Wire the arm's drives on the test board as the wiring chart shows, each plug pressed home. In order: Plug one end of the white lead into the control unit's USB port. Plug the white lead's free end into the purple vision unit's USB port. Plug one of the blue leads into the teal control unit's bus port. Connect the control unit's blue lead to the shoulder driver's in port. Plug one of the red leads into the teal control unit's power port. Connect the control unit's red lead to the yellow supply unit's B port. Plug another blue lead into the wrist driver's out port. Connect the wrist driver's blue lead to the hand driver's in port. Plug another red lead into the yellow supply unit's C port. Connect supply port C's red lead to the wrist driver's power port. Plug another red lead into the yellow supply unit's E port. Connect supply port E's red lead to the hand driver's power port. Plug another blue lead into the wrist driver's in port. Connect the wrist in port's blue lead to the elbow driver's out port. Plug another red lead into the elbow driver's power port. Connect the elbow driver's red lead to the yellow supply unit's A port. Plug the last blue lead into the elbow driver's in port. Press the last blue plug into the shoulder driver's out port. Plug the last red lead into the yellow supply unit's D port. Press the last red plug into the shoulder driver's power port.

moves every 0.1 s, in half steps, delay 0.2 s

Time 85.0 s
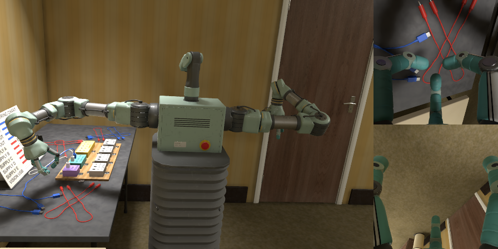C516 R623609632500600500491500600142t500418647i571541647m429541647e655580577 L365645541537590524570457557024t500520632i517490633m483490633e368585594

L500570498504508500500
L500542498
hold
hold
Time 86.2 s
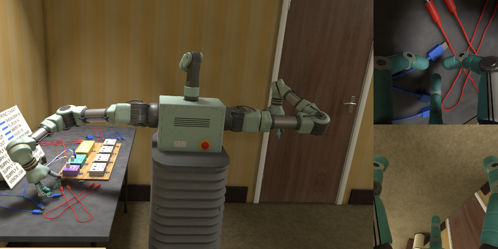C516 R623609632500600500491500600142t500418647i571541647m429541647e655580577 L365670546540588524576453546024t500520632i517490633m483490633e368596591

L500524502
L500518500
L500512500
L500506498
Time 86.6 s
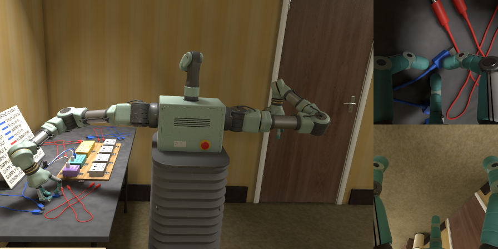C516 R623609632500600500491500600142t500418647i571541647m429541647e655580577 L365676547540589524576454546024t500520632i517490633m483490633e369598592

hold
Lt500497501i497501501m503501501
Lt500496501i496502501m504502501
Lt500496500m504502500
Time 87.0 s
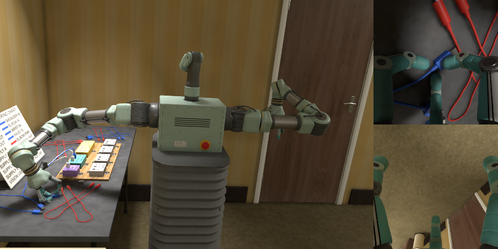C516 R624610632500600500491500600142t500418647i571541647m429541647e655580577 L365677547539589524576454546023t500520632i517491632m483491632e369599591

Lt500496500i495502500m505502500
Li495503500m505502500
Li495503500m504502500
Lt500496501i495503500m501500500
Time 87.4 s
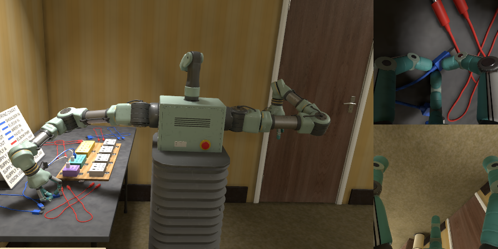C516 R624610632500600500491500600142t500418647i571541647m429541647e655580577 L365676547540589524576453546014t500518632i512493633m488493633e369599591

Li499500499m500500499
Lt500496500
Lt500495500
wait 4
Lt500498500
Lt500499499i496503497m502502498
Lt500497498i494504496m504503497
hold
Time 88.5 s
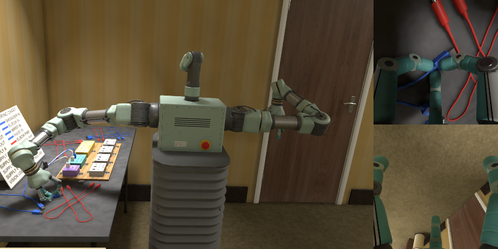C516 R624610632500600500491500600142t500418647i571541647m429541647e655580577 L365676547540588524576453546012t500516632i511493633m489493633e369599591

L500502498
L500494498t500497500
L500486498
L500474498
